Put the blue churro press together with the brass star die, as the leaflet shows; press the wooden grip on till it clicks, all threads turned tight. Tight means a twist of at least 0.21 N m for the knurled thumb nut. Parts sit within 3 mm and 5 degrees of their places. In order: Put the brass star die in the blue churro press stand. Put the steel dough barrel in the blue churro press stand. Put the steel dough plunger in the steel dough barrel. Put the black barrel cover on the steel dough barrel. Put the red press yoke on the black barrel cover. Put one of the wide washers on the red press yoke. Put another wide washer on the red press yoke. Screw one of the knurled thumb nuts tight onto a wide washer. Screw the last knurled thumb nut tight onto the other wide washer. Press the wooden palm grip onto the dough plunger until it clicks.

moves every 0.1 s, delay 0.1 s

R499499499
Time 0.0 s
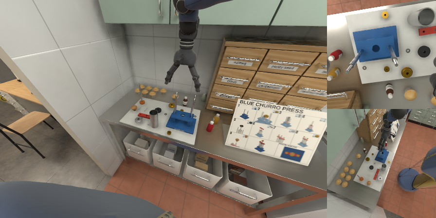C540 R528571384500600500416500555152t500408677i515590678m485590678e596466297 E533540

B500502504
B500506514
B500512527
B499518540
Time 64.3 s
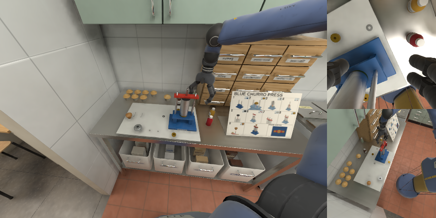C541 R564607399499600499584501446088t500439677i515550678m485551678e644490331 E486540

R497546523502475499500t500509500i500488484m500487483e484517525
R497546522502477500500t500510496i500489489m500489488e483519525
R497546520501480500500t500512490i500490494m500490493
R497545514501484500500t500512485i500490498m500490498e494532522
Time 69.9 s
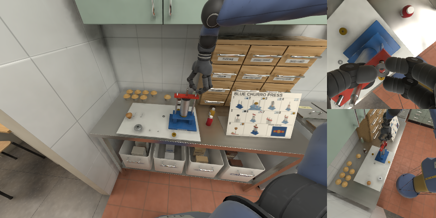C541 R552585388500600500561500420008t500483659i515514660m485513660e642483329 E486540

hold
hold
hold
hold
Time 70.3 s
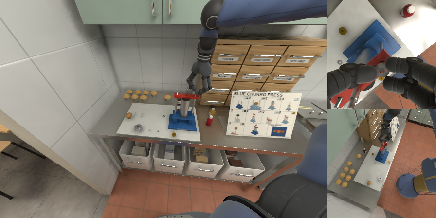C541 R552586387500600500561500421008t500483659i515514660m485513660e642484329 E486540

hold
hold
R499501497
R498505497
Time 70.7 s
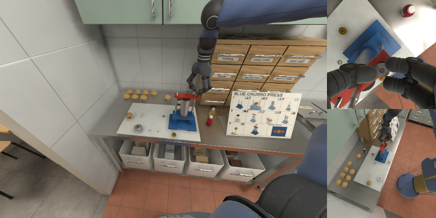C541 R552586387500600500561500421008t500483659i515514660m485513660e642484329 E486540

R498508497
R499510498
R499510499
R499508499
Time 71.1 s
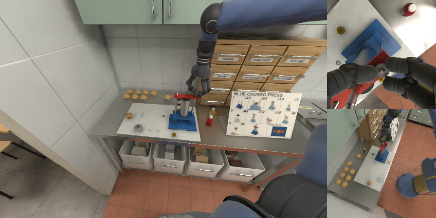C541 R552591387500600500561500421008t500483659i515514660m485513660e643486331 E486540

R499504498
hold
hold
Rt500504497i500497499m500497499
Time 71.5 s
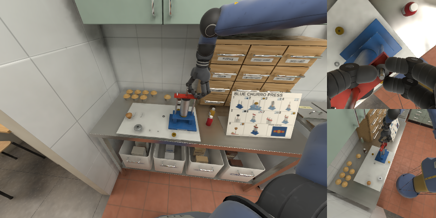C541 R552593387500600500561500421008t500483659i515514660m485513660e643487331 E486540

Rt500501499i500499500m500499500
Rt500499500i500501500m500501500
Rt500497500i500502500m500502500
Rt500496500i500504500m500504500
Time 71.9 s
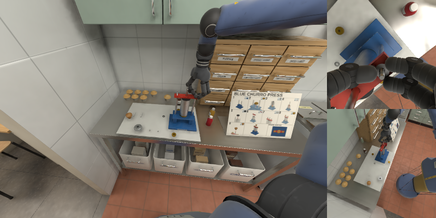C541 R552593387500600500561500421009t500482659i515514660m485513660e643487331 E486540

Ri500504500m500505500
Rt500499500
Ri500502500
R499497499t500499500i500503500m500503500
